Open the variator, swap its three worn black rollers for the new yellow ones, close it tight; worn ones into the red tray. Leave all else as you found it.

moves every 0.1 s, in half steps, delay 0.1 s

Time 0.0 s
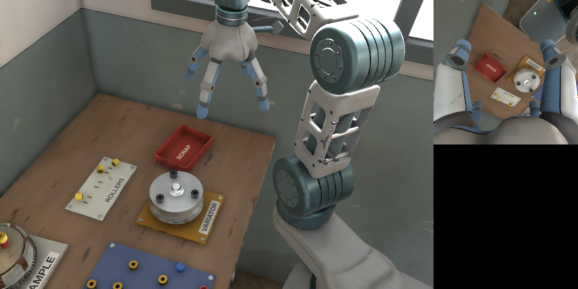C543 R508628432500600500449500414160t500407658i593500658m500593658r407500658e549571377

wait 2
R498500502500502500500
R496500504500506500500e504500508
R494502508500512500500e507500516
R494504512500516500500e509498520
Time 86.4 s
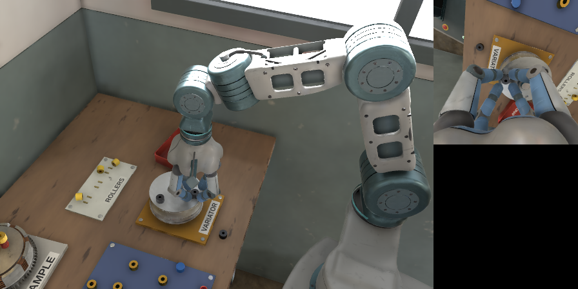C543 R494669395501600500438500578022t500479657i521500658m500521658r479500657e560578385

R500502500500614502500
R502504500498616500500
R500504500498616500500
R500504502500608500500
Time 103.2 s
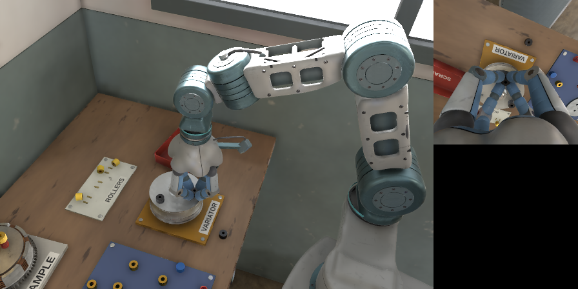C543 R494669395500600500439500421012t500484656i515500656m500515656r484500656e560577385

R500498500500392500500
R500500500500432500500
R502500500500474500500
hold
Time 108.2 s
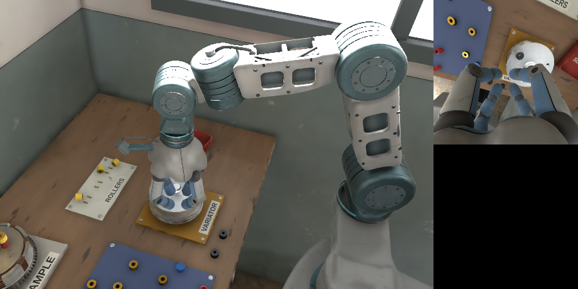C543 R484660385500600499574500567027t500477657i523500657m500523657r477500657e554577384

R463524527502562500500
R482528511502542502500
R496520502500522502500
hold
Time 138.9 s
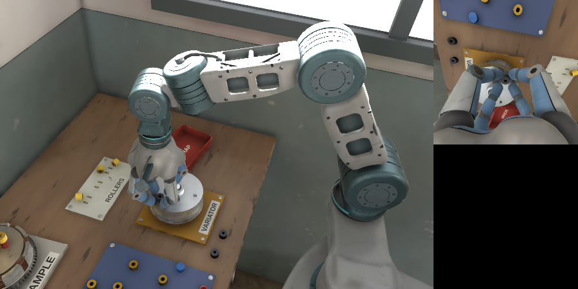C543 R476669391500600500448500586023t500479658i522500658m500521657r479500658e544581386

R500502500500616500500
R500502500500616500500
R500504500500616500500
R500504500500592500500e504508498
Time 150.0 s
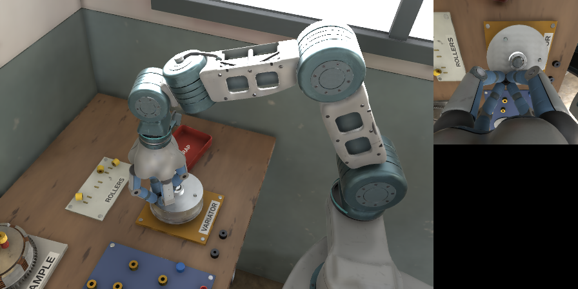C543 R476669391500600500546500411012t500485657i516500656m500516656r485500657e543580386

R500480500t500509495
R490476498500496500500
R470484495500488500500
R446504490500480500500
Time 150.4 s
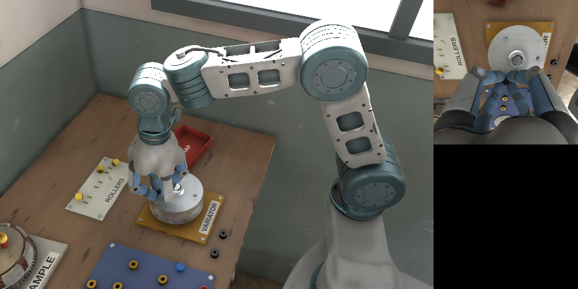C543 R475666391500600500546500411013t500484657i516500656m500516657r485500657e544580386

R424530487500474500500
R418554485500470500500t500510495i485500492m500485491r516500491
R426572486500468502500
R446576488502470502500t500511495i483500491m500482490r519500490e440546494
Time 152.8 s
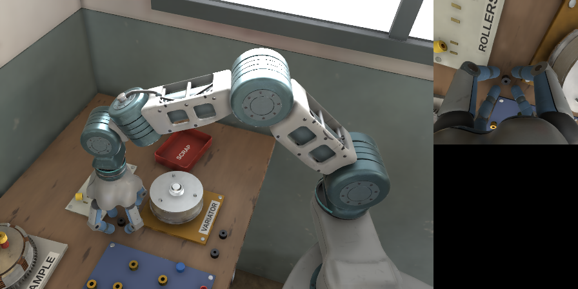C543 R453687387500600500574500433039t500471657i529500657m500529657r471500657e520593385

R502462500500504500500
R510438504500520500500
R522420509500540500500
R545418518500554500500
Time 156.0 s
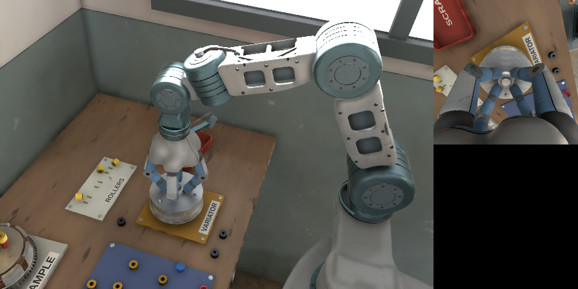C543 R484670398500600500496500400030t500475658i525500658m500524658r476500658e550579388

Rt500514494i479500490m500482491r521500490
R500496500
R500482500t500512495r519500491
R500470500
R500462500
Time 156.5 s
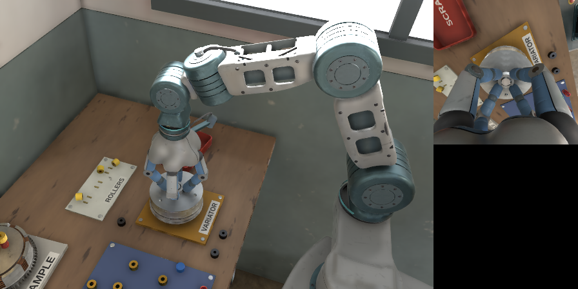C543 R484669398500600500496500400026t500478657i523500657m500523656r478500657e551579388

R500454500
R502444502
R512446510
R525462525
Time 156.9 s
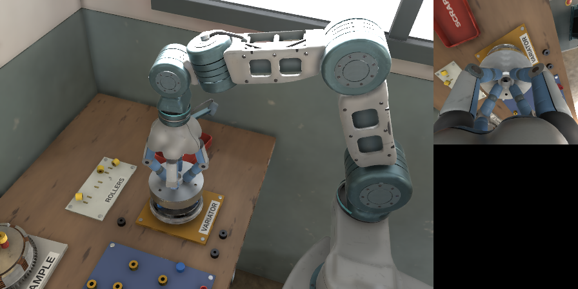C543 R484660399500600500496500400026t500478657i523500657m500523656r478500657e553577388

R545484543
R560504558
R568520566
R570532568
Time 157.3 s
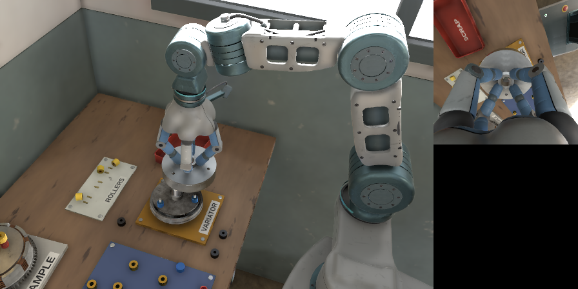C543 R494656408500600500496500400026t500478657i523500657m500523656r478500657e563575389

R568544566
R564554562
R556562554
R547568544
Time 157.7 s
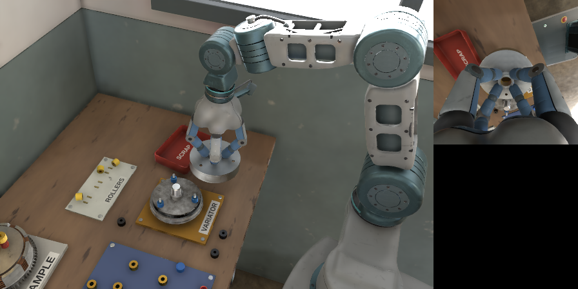C543 R508666422500600499496499400026t500478657i523500657m500523656r478500657e568576391

R531564529e500516514
R516554515
R506538504
R502524502
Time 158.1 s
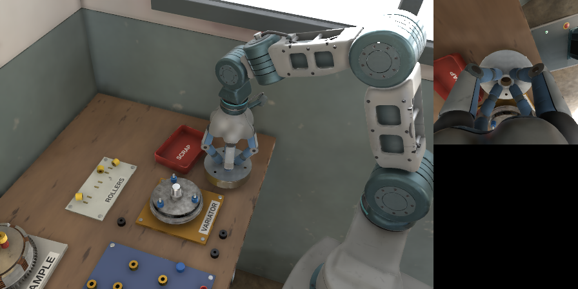C543 R513677427500600499496499400026t500478657i523500657m500523656r478500657e567578394

R500514500
R500506500
hold
Ri481499491m500482491
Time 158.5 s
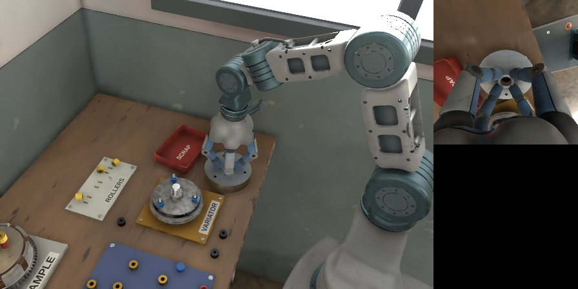C543 R513681427500600500496500400027t500477657i523500657m500523657r478500657e566579394

hold
Rt500509497i486500494m500487494r514500494
Rt500503499i495500498m500495498r505500498
Rt500499500i501500500m500501500r499500500
Rt500497500i503500500m500503500r497500500
Rt500496500i504500500m500504500r496500500
hold
Rt500498500m500501500
Ri502500500r498500500
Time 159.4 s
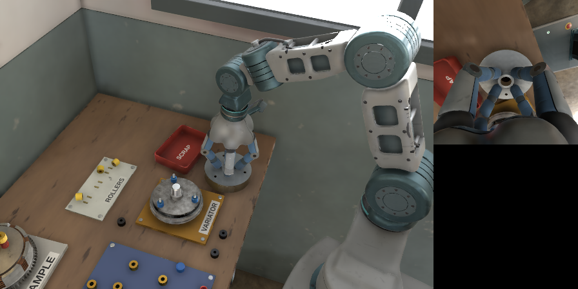C543 R513681427500600500496500400035t500474657i527500657m500527657r474500657e566579394

R500498500t500499500
R500486500t500499500r498500500
R496468498t500499500r498500500
R483452483t500499500m500501500
R467444467
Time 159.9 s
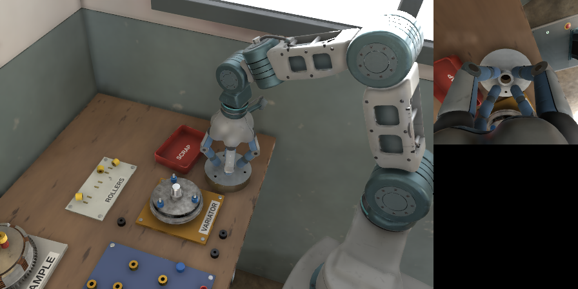C543 R513678427500600500496500400036t500472657i529500657m500527657r472500657e567578394

R450448450m500502501
R436456440t500499501
R428466432
R426476428
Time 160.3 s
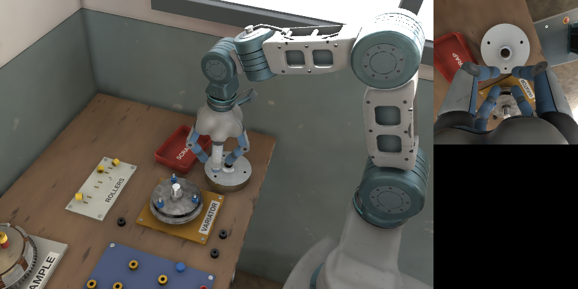C543 R504667418500600500496500400038t500472657i529500657m500529657r472500657e565576390

R426488428i500500501
R430500432
R444520448
R463536465e464516495
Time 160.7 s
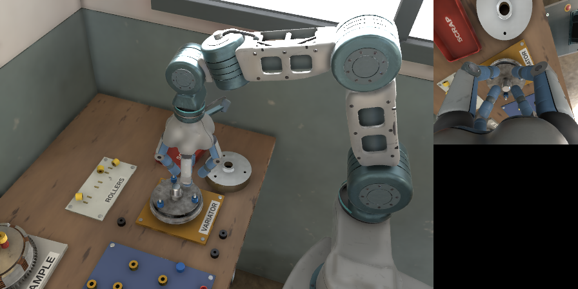C543 R489664403500600500496500400039t500471658i529500658m500529658r471500657e556577388

R483540483e480518497
R496538494
R500530500
R500524500
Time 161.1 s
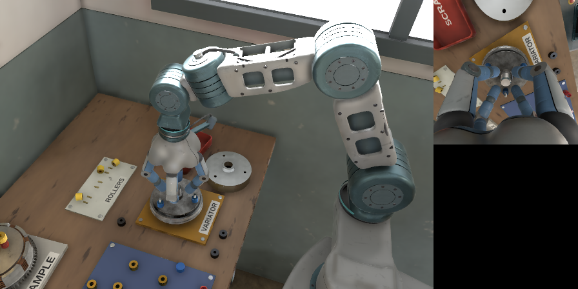C543 R484673398500600500496500400039t500471658i529500658m500529658r471500657e549580388

R500512502
hold
hold
Ri501500500
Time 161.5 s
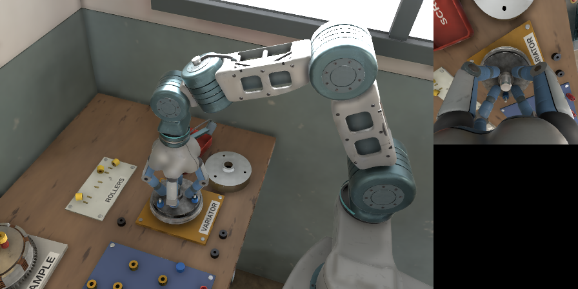C543 R483674398500600500496500400039t500471658i529500658m500529658r471500657e549580388

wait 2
Rt500502500i499500500m500498500
Rt500505500i495500500m500494500r504500501
Rt500506500
Rt500506500i495500500m500495500r504500500
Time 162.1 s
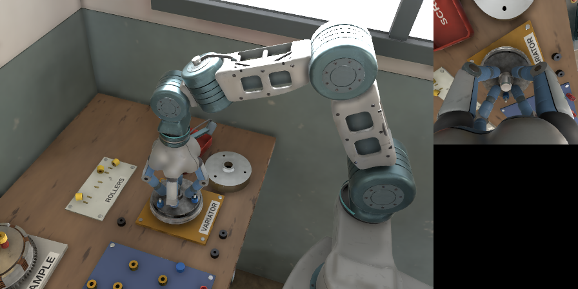C543 R483674398500600500496500400036t500473658i528500658m500528658r472500657e549580388

Rt500504500i495500500m500495500r506500500
Rt500503498i495500498m500495498r506500498
Rt500508496i488500494m500487494r512500495
Rt500512494i481500490m500481490r517500491
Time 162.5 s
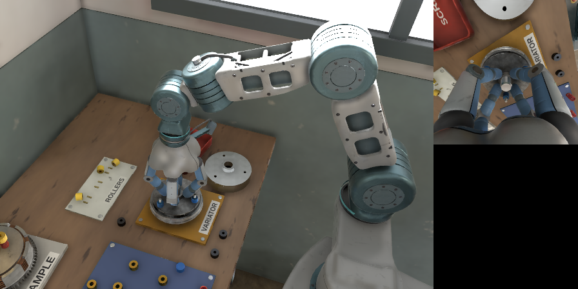C543 R483674398500600500496500400027t500477658i524500658m500523658r477500658e549580388

Rt500512494m500481490r517500491
R502494500
R502482500m500482491
R500470500
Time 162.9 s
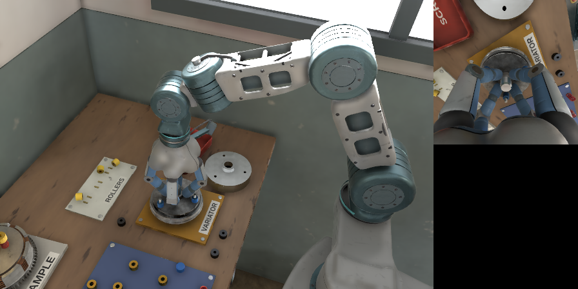C543 R484674398500600500496500400024t500478657i522500657m500522657r479500657e549580388

R500464500
R498458502
R498454504
R491462516
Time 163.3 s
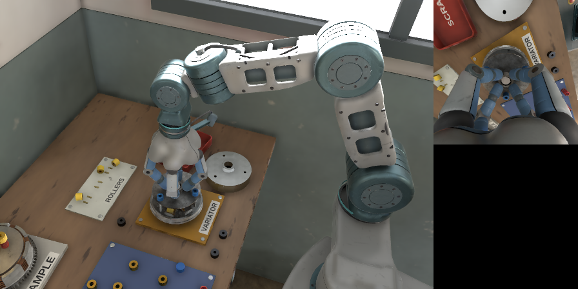C543 R483666399500600500496500400024t500478656i522500657m500522657r479500657e552578388

R481480533
R466496553
R458508571
R453514580
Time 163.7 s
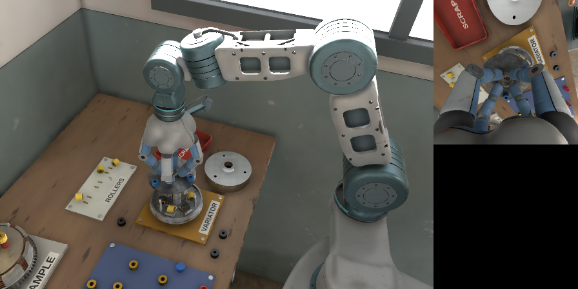C543 R480663405500600500496500400024t500478656i522500657m500522657r479500657e548579390

R451518582
R451522582
R451524582
R449528582
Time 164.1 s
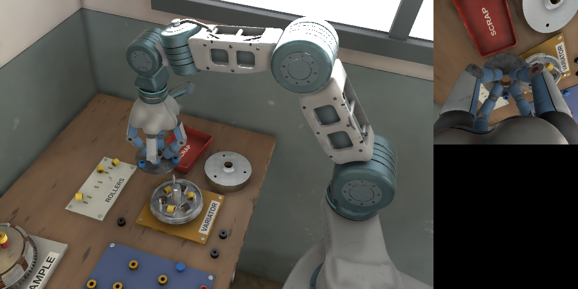C543 R469667424501600499496499400024t500478656i522500657m500522657r479500657e533587400

R449530582e443552542
R451532580
R453536580
R456540573
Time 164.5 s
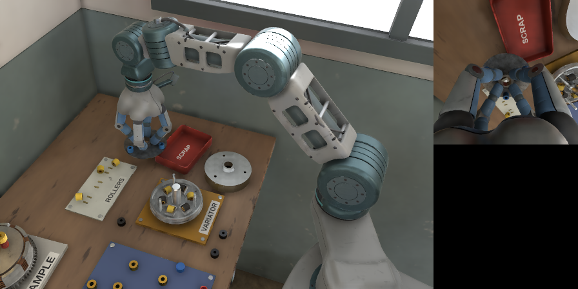C543 R460673439501600499496499400024t500478656i522500657m500522657r479500656e523596407

R462546563
R472544545
R483540525
R494530510
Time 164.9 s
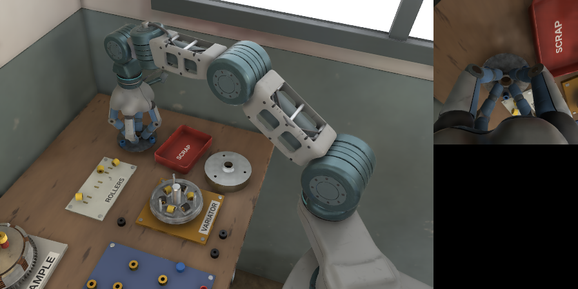C543 R452682452501600499496499400024t500478656i522500657m500522657r479500656e512607415

R498522502
R500512500
hold
hold
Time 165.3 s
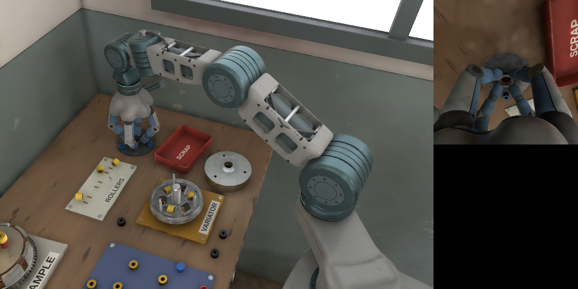C543 R451687453500600500496500400024t500478656i522500657m500522657r479500656e511609415

R500502500t500508497i487500494m501487494r511500495
Rt500502499i496500498m500496498r503500498
Rt500499500i501500500m500501500r499500500
Rt500497500i503500500m500503500r497500500
Rt500497500i503500500m500503500r497500500
hold
Ri502500500m500502500
Ri502500500m500502500
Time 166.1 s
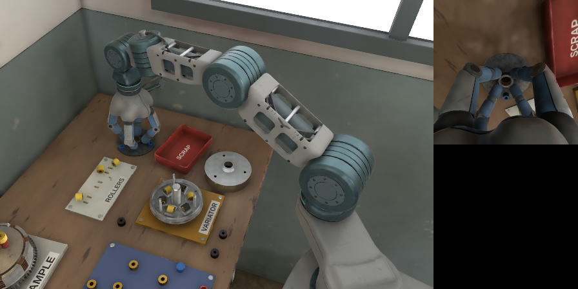C543 R451687453500600500496500400031t500475657i526500657m500525657r475500657e511609415

R500498500t500498500
R500490500i502500500
R500480500i500500501r499500500
R500466500m500501500r498500500
R500456500t500499501i500500501m500501501r498500501
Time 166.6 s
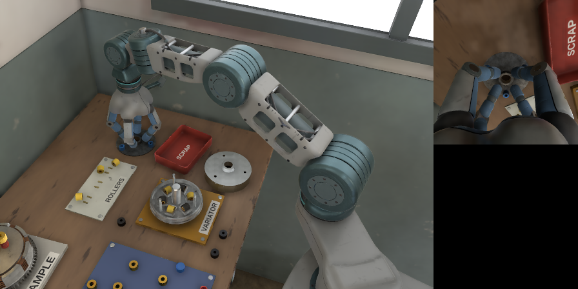C543 R451684453500600500496500400034t500473657i527500657m500526657r474500657e511608415

R500458500
R500470498i501500500
R500484500r499500500
hold
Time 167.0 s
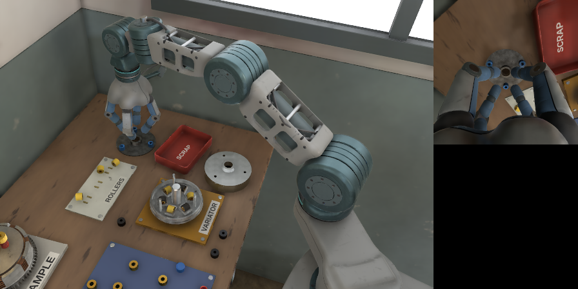C543 R451677453500600500496500400036t500472658i527500658m500527658r473500658e512606414

R500500500
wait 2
Rt500496501i507500502m500505501r494500502
Rt500479505i527500506m500522505r470500506
Rt500456505i558500502m500545505r442500502
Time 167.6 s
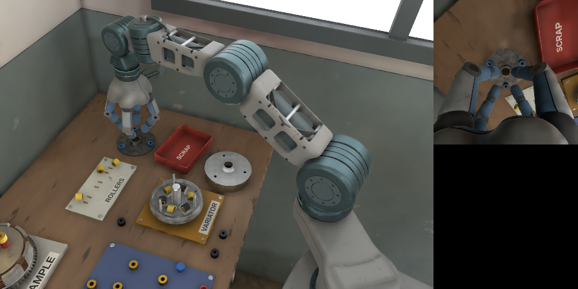C543 R451677453500600500496500400037t500472658i529500658m500528658r471500658e512605414

Rt500444500i582500485m500556500r418500485
Rt500457495i571500477m500548495r430500476
Rt500474494
Ri520500486r481500486
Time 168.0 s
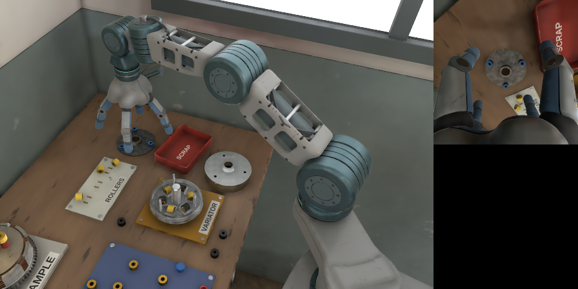C543 R451677453500600500496500400153t500413660i611500649m500585660r389500649e512605414

Rr492500493
Rt500500499i504500496m500500499
R504492494500504500500t500512500m500488500
R508478486500508500500
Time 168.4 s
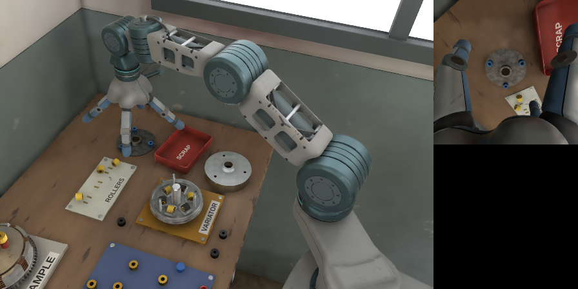C543 R451677453500600500496500400160t500407657i622500640m500593658r377500639e512605414

R521464465500514500500t500512500m500488500e531470483
R536460439500518500500t500511500m500489500
R551464422500522500500t500512500m500489500
R555470412500524500500t500511500m500489500
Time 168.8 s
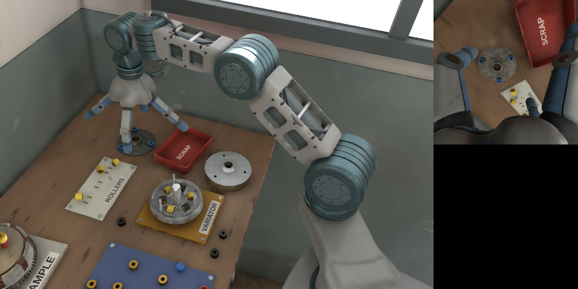C543 R455671446500600500487500401138t500422658i624500639m500579658r376500638e518599410

R555476408498526500500t500511500m500489500
R557480406498526498500t500511500m500489500
R559484404498526498500t500511500m500489500
R557488404498526498500t500512500m500489500
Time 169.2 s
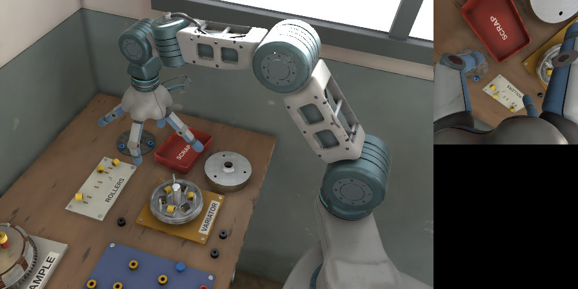C543 R467665428499600501469500405111t500436658i624500639m500566658r376500638e533587400

R557490404498526500500t500512500m500489500
R557494406498526500500t500512500m500489500
R557498408498524498500t500512500m500488500e561478468
R553502412498522498500t500513500m500487500e551484470
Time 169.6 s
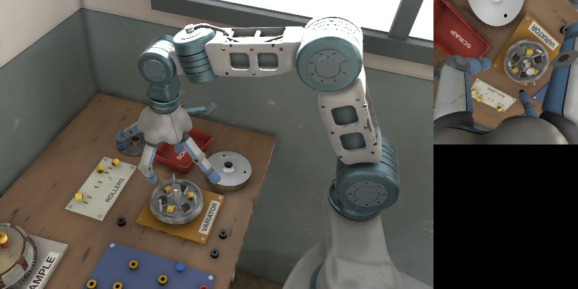C543 R480663406499600501450500414081t500452658i624500638m500552658r376500638e550578389

R542506429498518498500t500513500m500487500e539490477
R528510453498514498500t500513500m500487500
R515510476t500513500m500486500
R504506490498502500500t500513500m500486500
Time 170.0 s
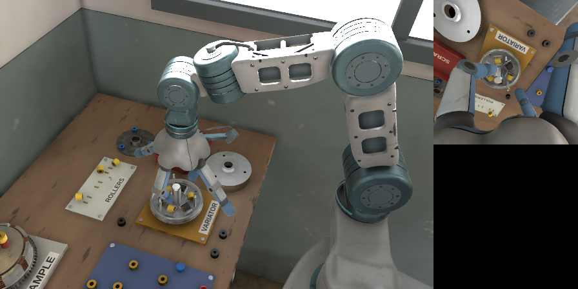C543 R488664393500600501440501420054t500466658i624500638m500539658r376500638e556576386

Rt500506499m500486499
Rt500506499m500493499
Rm500493500
Rm500497499
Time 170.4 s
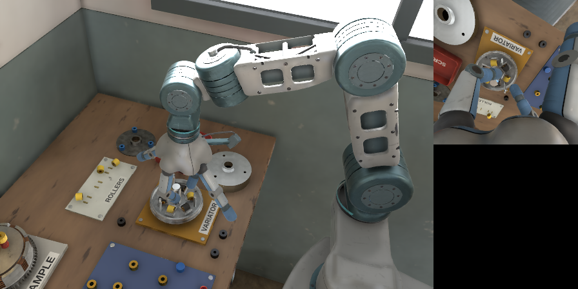C543 R488665392500600500439500420027t500477657i624500638m500524658r376500638e556576385

Rt500503499i497500502m500495498r503500502
R500504500t500501500i500500499m500498499r500500499
R500518500t500502499i498500502m500496498r502500502
R500534500i496500504m500497499r504500504
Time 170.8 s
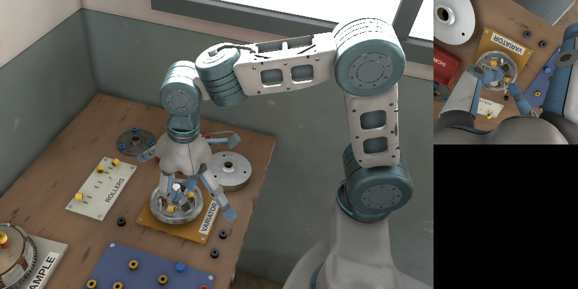C543 R488666392500600500439500420020t500481657i622500640m500520656r378500640e556576386

R500544500i496500504r504500504
R500544500i494500505r506500505
R500534500i498500502r503500502
R500524500
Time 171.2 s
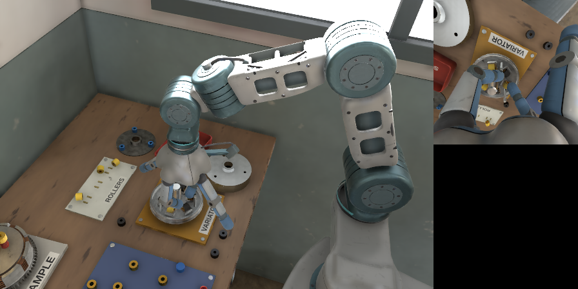C543 R488675392500600500439500420016t500482656i618500644m500517655r382500644e552578386

R502518500i498500501r503500502
R502514500t500498501i506500494m500503501r493500494
Rt500499500i504500496m500499500r496500497
Ri499500500m500499500r499500500
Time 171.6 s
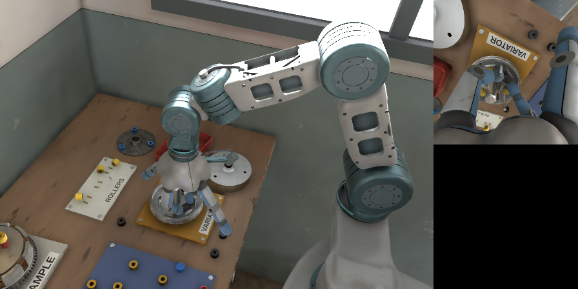C543 R488678392500600500439500420017t500482656i619500642m500518656r382500643e551578386

Ri496500503r505500504
Ri497500503
Ri498500502r502500502
Ri497500503r503500502
